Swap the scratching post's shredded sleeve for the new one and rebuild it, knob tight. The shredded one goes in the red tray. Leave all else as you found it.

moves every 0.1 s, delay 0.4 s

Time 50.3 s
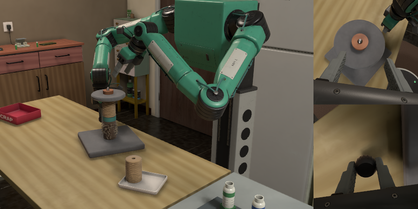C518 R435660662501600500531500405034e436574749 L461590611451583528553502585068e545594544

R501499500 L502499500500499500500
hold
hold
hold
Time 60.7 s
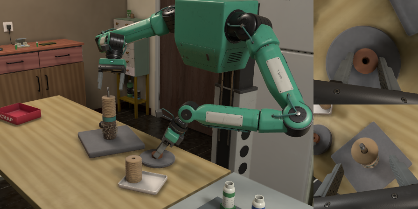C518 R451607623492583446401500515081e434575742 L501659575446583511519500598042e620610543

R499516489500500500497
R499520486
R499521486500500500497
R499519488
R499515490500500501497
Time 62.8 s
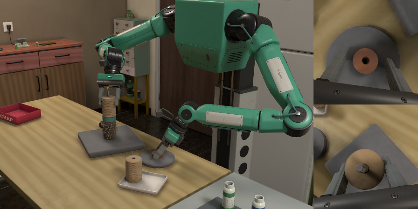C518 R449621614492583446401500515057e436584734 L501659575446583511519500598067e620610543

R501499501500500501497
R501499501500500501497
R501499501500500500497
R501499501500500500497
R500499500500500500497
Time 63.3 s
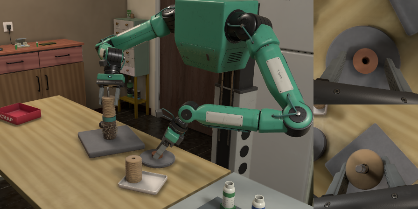C518 R449621614492584446401499515054e436584734 L501659575446583511519500598067e620610543

R501498500500500500497
R501490501500500500497
R501480501500500500497
R500467501
R501457500500500500497e490480494
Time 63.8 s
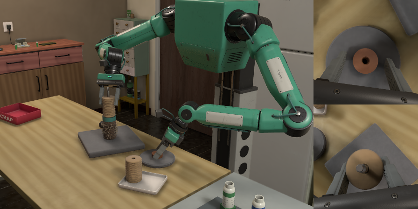C518 R449621614492584446401499515054e435584734 L501659575446583511519500598067e620610543

R501451500e489476492
R500449501
R499448502
R495451505
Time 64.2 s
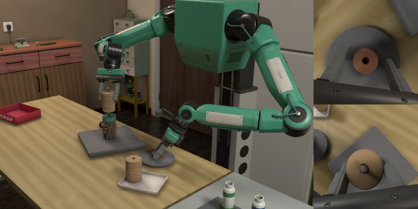C518 R449611614492584446401500515053e433578732 L501659575446583511519500598067e620610543

R482465516500502500500
R468481528500504500500 L501498501
R460496535500505500500 L504492501
R458507536499506500500 L508485500
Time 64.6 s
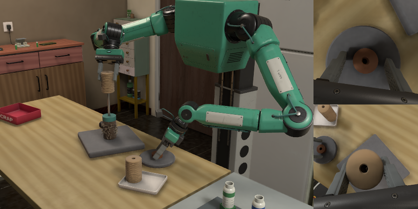C518 R449589614492584446401500515053e429568730 L501659575446583511519500598067e620610543

R462521533499506500500 L514476498
R467532528500507501500 L516469498
R472541524500508501500e513504526 L510463502501501501500
R477546520500508500500 L500462509501503503500
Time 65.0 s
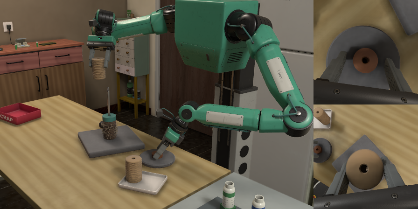C518 R435583626489584446402500521053e432564746 L502657575446583511519500598067e621608542

R478549520500508500500 L483468519501505504500
R479548519500507500500 L468476526502507505503
R478548519500507500500 L460480529503507506500
R478548519500508500500 L460482529503507507503
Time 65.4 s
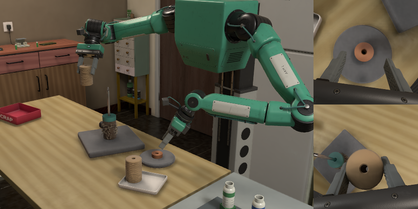C518 R421598637483583447405500531053e438567759 L506643576445583512520500598067e624602538

R481549518500507500500 L461483530502507507500
R484549516500506501500 L461484530502507507504
R489550511500505501500 L460486531502508507500
R494548506e503516494 L460488531503508507504
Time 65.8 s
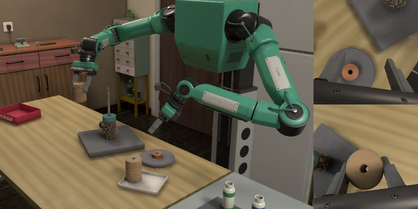C518 R411619645478583450409500541053e442572764 L492633586440578520529498596073e607611541

R498538503500501500500e501512493 L463490528503507507500
R500527501 L467491525502506506500
R502516500 L477493519501504505500
R502509500 L485495513501503503500
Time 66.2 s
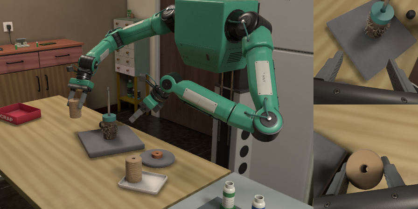C518 R404641651473583452412500548053e445578765 L475627599436571529540499592081e588617546

L494498506
L499499501
R501501500
hold
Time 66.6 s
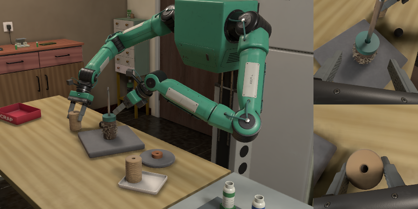C518 R404652652473583452413500548053e446581763 L461624609433565536547500588081e577619551

hold
hold
hold
L502500499
hold
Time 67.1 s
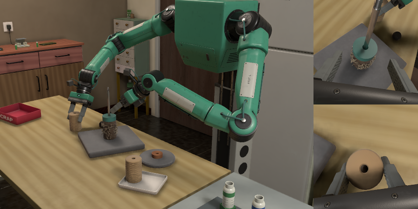C518 R404653652473583452413500548053e446581763 L460624610433565537548500588081e576619551

hold
hold
R501499500 L501499500
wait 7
R501499500500500500528 L497503502
L492508505500500501494
L487513508
L484516509500500500500
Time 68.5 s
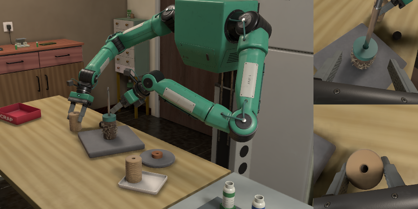C518 R404653652473583452413500548053e446581763 L460624610433565537548500588081e577619551

L483516510500500500494
L485515509
L489512507
L492508505
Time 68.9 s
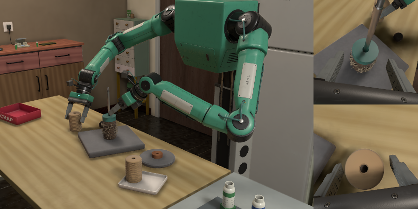C518 R403653652473583452413500549081e446581763 L456629612433564537548500588075e573621555

L496504503
hold
hold
L502499499500500500494
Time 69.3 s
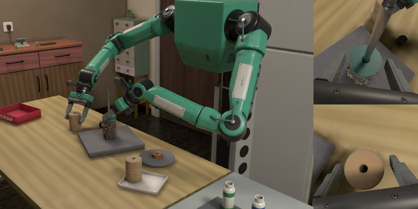C518 R403653652473583452413500549081e446581763 L449635616433564537548500588069e569622559

hold
hold
L501499500500500500494
hold
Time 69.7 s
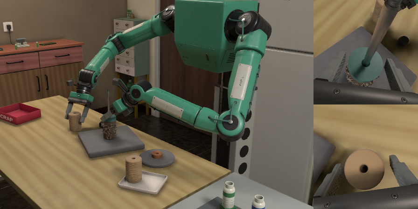C518 R403653652473583452413500548081e446581763 L449636616433564537548500588069e568622559

L501499500500500500494
hold
L501499500500500501494
hold
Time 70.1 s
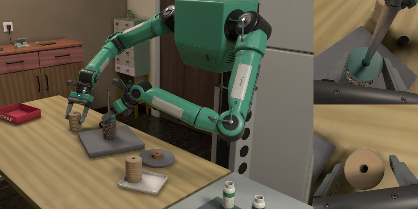C518 R403653652473583452413500548081e446581763 L449636616433565537548500588057e568622559

hold
hold
hold
R502498499
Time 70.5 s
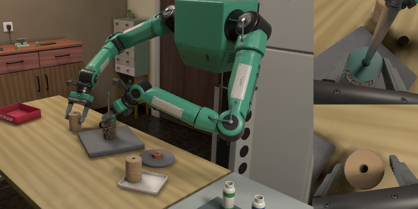C518 R403653652473583452413500548081e446581763 L448636616433564537548500588056e568623560

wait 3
R503493503 L502490500
R506485507 L502480500
R509474512 L501468499
R512466515 L501459500
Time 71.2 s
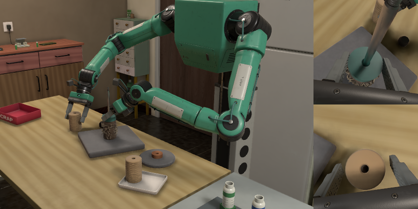C518 R404652651473583452413500549081e446581763 L448636616433564537548500588056e568623560

R516461515499497501500 L502453500
R522459510497494501500 L501450500
R530461503495489501500 L501449500
R537464497493485501500 L503451499
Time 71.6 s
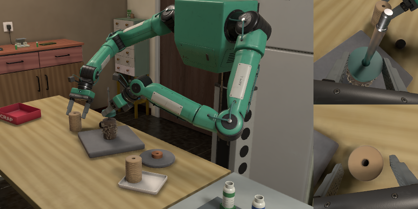C518 R406645655473583452413500549081e447575770 L448626616433564537548500588056e564619557

R540467495491484502500 L510455494
R541470494491484502500 L520462489
R541474494492484501500 L533481482
R540476494492484501500 L540503477
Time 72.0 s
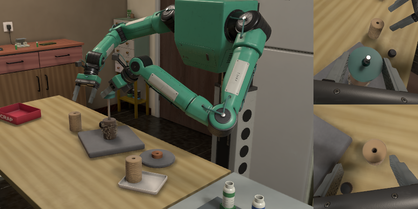C518 R416628658478580444407501538081e451565779 L449605616433564537548500588056e556613554

R538480495492484502500 L535526480
R535484496492485502500 L524542487500501499500
R526489497494489501500 L512550494
R517493498496493500500 L504553498
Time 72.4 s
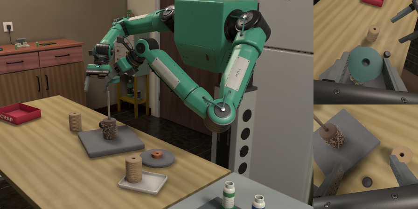C518 R433616656491572431401502515081e454559785 L458593611432564537548501588056e563610546

R509496499 L501555500
R504498500500499500500 L501554500
L501553500
L501553500
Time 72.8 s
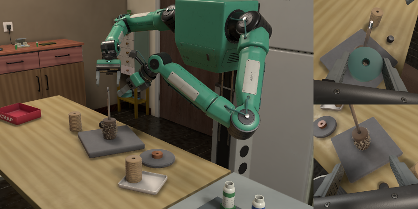C518 R446610655503565424400500496081e456556787 L467611606433565537549500587056e580616547

L502551500
L502547500
L501535500
L501523500
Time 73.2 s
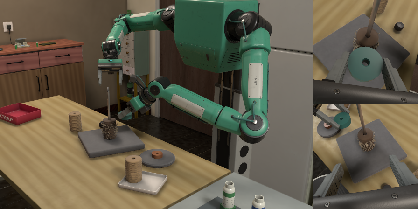C518 R447610655504564424400500494081e456556787 L467635606433565537549500587056e588622552

L501514500
L501509500
hold
L502500499
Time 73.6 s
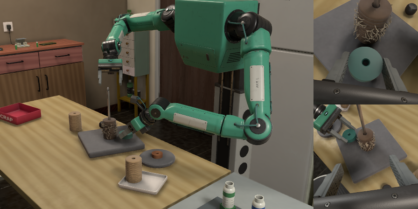C518 R447610655504564424400500494081e456556787 L467653606433565537549500587056e592624556

hold
hold
L502500499501500500526
hold
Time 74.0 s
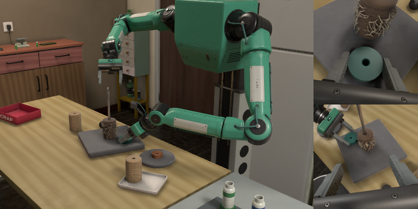C518 R447610655504564424400500494081e456556787 L467656606433565537549500587056e592625556

hold
hold
L503495499
L508490496
L515483492
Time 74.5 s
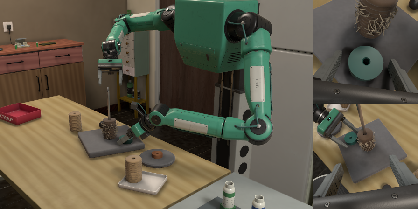C518 R447610655504564424400500494081e456556787 L467657606433564538549499587082e592625556

L522475488
L525470482500499500500
L523470475500497500500
L519471466500494500500
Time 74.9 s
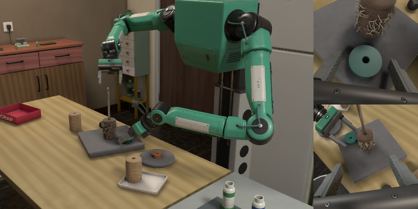C518 R447610655504564424400500494081e456556787 L470653604433564538549500587082e595623554

L513475458500491500500
R502502496 L510480451500489500500
R502507491 L510485448500488501500
R502514483e488518483 L510491446500487501500
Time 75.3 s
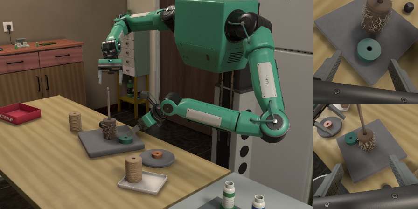C518 R447610655504564424400500494081e456556787 L479640593432564534544500590082e605616546

R503521474 L510495445500487500500
R503527466 L510500445500487500500
R504531463 L510505446500487500500
R504531463 L510509449500487500500
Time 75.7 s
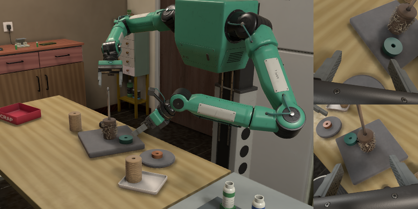C518 R448613651505564424400500494081e454560784 L483634572426564522528500596082e615609541

R504528466 L509510452499488500500
R503523472 L508511461499490500500e508494499
R502516480 L506509473500493500500e505496499
R501509489 L504505485500496500500
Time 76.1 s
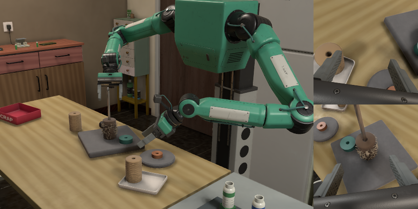C518 R449626635505564424400500494081e448577769 L487636548424564508509499600082e623604539

hold
R501500501 L501499500
L501499501
R501499501
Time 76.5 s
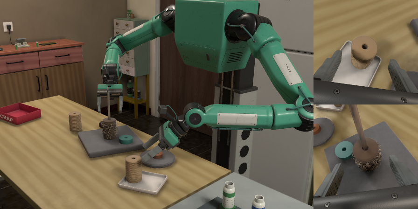C518 R449634626505564424400500494081e446586760 L490640535423564499499499600082e625602538

hold
hold
R500499501 L500499502
R500499502
hold
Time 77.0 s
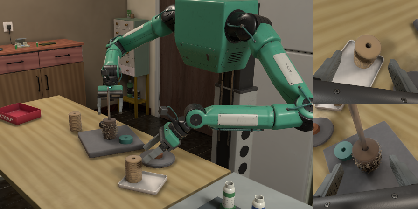C518 R449634626504564424400500494081e446586760 L490640535423564499498500600082e626602538

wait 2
R501503496500500500497
R501508490
R502513484500500500497
R502517481
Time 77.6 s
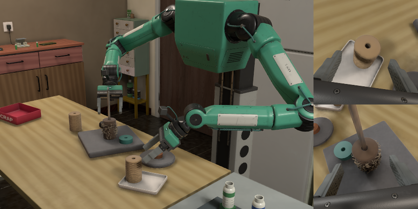C518 R449634626504564424400500494081e446586760 L490640535423564499498500600082e625602538

R502517481500500500497
R502515482
R502511486500500500497
R501509490
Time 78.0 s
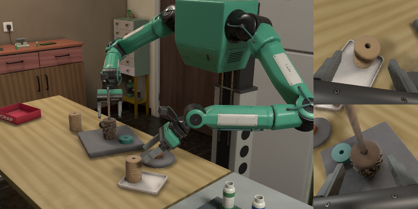C518 R449640620505564424400500494075e446591754 L490640535423564499498500600082e625602538

R501504495500500501497e498502492
hold
hold
R501499501500500500497
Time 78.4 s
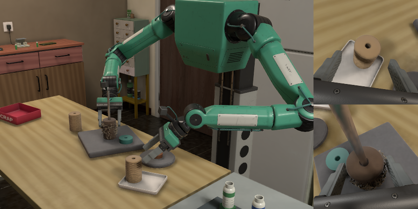C518 R450645613505565424400500494069e447597747 L490640535423564499498500600082e625602538

hold
R501499500499500500497
hold
R500499501500500500497
